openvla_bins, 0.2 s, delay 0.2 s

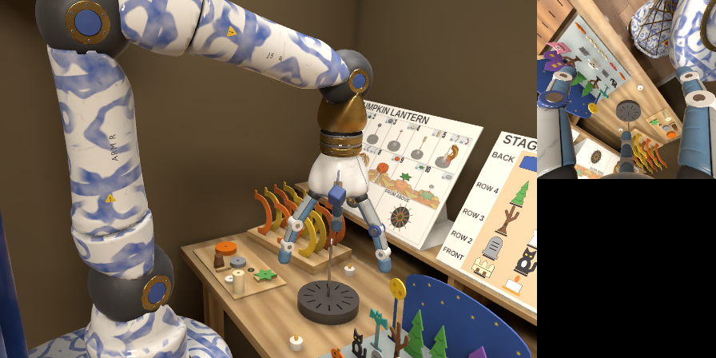R 100 102 715, -1 95 33, -77 -21 60, 142, tips 0 -82 147, 71 41 147, -71 41 147. Base. Camera 616, 1 -95 -33

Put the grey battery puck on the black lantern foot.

128 128 128 128 128 128 255 128 128 128 128 128 128 128 128 128 132 136 128
